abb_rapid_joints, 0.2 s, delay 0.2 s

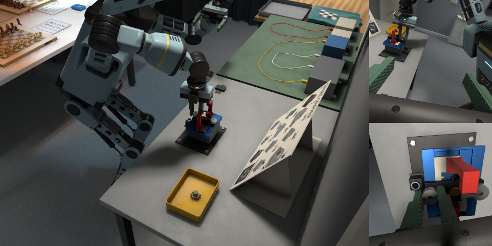R joints 8 142 12 105 -46 63 122, 486 -369 107, 0 -1 -100, 98 -17 0, 22. L joints 91 23 -20 102 -62 86 -30, 462 67 262, -27 -94 -21, -96 27 4, 110. Torso joints 324. Base. Camera 610 -1293 870, -13 74 -66, 98 18 0
T_ROB_R: MoveAbsJ [8.1,142.4,12.4,105.0,-45.8,62.6,121.5], vmax, fine, tool0;
T_ROB_R: g_MoveTo 22.2;
T_ROB_L: MoveAbsJ [90.7,23.1,-20.2,101.7,-61.9,85.5,-29.9], vmax, fine, tool0;
T_ROB_L: g_MoveTo 110.0;
Set_torso [324.4];
Set_base [0.0,0.0,0.0];

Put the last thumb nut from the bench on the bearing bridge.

T_ROB_R: MoveAbsJ [8.2,142.3,12.4,105.0,-45.9,62.2,145.6], vmax, fine, tool0;
T_ROB_R: g_MoveTo 36.2;
T_ROB_L: MoveAbsJ [90.8,23.0,-20.2,101.6,-62.0,85.5,-29.9], vmax, fine, tool0;
Set_base [-0.2,0.1,0.0];
